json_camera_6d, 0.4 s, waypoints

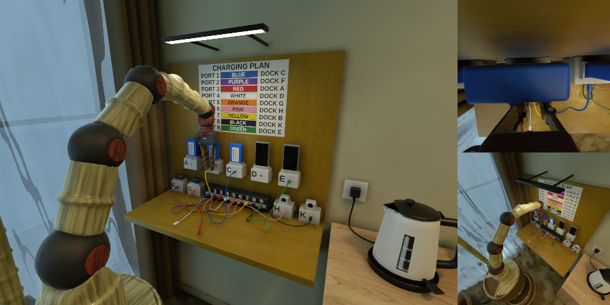R -95 68 1109, 4 95 31, 89 11 -43, 18. Base. Camera 552, 0 -97 -26
{"arm": {"position": [-0.095, 0.068, 1.109], "rotation": [0.445, -0.295, 0.845, 0.895, 0.109, -0.433], "gripper": 0.018}, "base": [0.000, 0.000, 0.000]}

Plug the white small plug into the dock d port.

{"arm": {"position": [-0.099, 0.049, 1.097], "rotation": [0.445, -0.297, 0.845, 0.895, 0.109, -0.433], "gripper": 0.018}, "base": [0.000, 0.000, 0.000]}
